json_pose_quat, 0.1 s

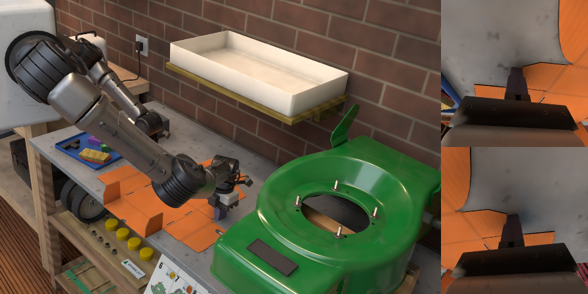R 533 -207 12, 0 -1 -100, 22 -97 1, 0. L 452 147 12, 0 0 -100, 23 -97 0, 0. Base. Camera -203 -1199 960, 51 71 -49, 83 -55 8
{"right": {"position": [0.533, -0.207, 0.012], "rotation": [0.004, 0.994, 0.112, 0.001], "gripper": 0.000}, "left": {"position": [0.452, 0.147, 0.012], "rotation": [0.002, -0.994, -0.113, 0.001], "gripper": 0.000}, "base": [0.000, 0.000, 0.000]}

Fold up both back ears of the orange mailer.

{"right": {"position": [0.531, -0.202, 0.017], "rotation": [0.001, 0.994, 0.113, 0.002]}, "left": {"position": [0.452, 0.143, 0.017], "rotation": [-0.002, -0.994, -0.112, 0.001]}}
